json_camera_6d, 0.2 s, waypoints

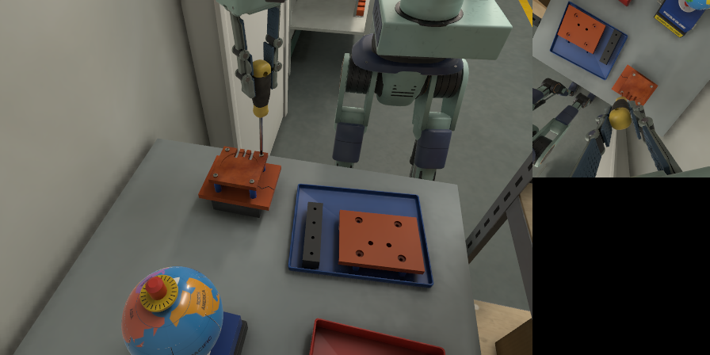R -11 -161 570, 3 67 75, -82 44 -36, 31. Base. Camera 589, -3 -66 -75
{"arm": {"position": [-0.011, -0.161, 0.570], "rotation": [0.570, 0.602, -0.559, -0.821, 0.439, -0.364], "gripper": 0.031}, "base": [0.000, 0.000, 0.000]}

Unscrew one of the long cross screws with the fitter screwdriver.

{"arm": {"position": [-0.013, -0.162, 0.572], "rotation": [0.883, 0.338, -0.327, -0.470, 0.665, -0.581], "gripper": 0.022}, "base": [0.000, 0.000, 0.000]}
